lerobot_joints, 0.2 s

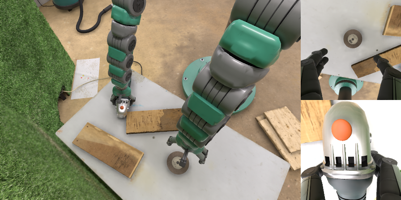R joints 6 37 -7 10 -17 8 64, 708 -159 20, 15 -1 -99, 74 -66 12, 52, tips 0 -38 144, 12 32 145, -12 29 145. L joints 2 27 2 17 -1 9 109, 670 264 185, 0 0 -100, 41 -91 0, 113, tips 0 66 146, 12 -64 147, -12 -65 147. Camera 848 334 856, -28 -42 -86, -78 62 -6
{"right_j1.pos": 5.6, "right_j2.pos": 36.5, "right_j3.pos": -7.0, "right_j4.pos": 10.1, "right_j5.pos": -16.9, "right_j6.pos": 7.5, "right_j7.pos": 63.9, "right_grip.pos": 41, "right_thumb_x.pos": 0.0, "right_thumb_y.pos": -38.4, "right_thumb_z.pos": 143.9, "right_index_x.pos": 11.5, "right_index_y.pos": 31.8, "right_index_z.pos": 145.1, "right_middle_x.pos": -11.5, "right_middle_y.pos": 29.4, "right_middle_z.pos": 145.1, "left_j1.pos": 1.8, "left_j2.pos": 27.5, "left_j3.pos": 2.4, "left_j4.pos": 17.3, "left_j5.pos": -1.1, "left_j6.pos": 9.4, "left_j7.pos": 108.8, "left_grip.pos": 90, "left_thumb_x.pos": 0.0, "left_thumb_y.pos": 65.9, "left_thumb_z.pos": 145.6, "left_index_x.pos": 11.5, "left_index_y.pos": -64.4, "left_index_z.pos": 146.8, "left_middle_x.pos": -11.5, "left_middle_y.pos": -64.9, "left_middle_z.pos": 146.6}

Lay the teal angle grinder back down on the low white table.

{"right_j1.pos": 5.4, "right_j2.pos": 36.4, "right_j3.pos": -6.9, "right_j4.pos": 10.3, "right_j5.pos": -17.1, "right_j6.pos": 7.3, "right_j7.pos": 64.1, "right_grip.pos": 82, "right_thumb_x.pos": 0.0, "right_thumb_y.pos": -65.0, "right_thumb_z.pos": 144.1, "right_index_x.pos": 11.5, "right_index_y.pos": 62.1, "right_index_z.pos": 144.9, "right_middle_x.pos": -11.5, "right_middle_y.pos": 60.7, "right_middle_z.pos": 144.6, "left_j1.pos": 1.8, "left_j2.pos": 27.5, "left_j3.pos": 2.4, "left_j4.pos": 17.3, "left_j5.pos": -1.1, "left_j6.pos": 9.4, "left_j7.pos": 108.8, "left_grip.pos": 90, "left_thumb_x.pos": 0.0, "left_thumb_y.pos": 66.3, "left_thumb_z.pos": 145.6, "left_index_x.pos": 11.5, "left_index_y.pos": -65.2, "left_index_z.pos": 146.6, "left_middle_x.pos": -11.5, "left_middle_y.pos": -64.7, "left_middle_z.pos": 146.2}
